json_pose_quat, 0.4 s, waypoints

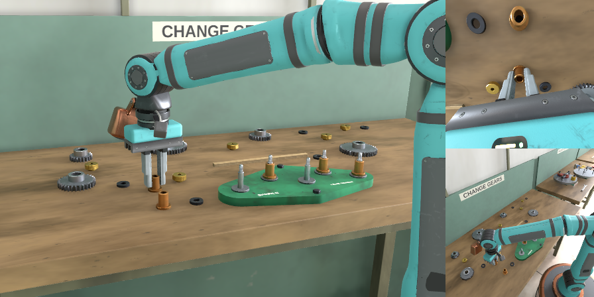R 572 281 24, 0 -1 -100, 0 100 -1, 19. Base. Camera -344 660 408, 82 -49 -30, -51 -86 2
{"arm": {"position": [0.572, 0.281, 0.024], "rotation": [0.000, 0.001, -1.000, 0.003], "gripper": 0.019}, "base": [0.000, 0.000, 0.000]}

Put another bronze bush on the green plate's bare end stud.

{"arm": {"position": [0.571, 0.280, 0.038], "gripper": 0.000}}
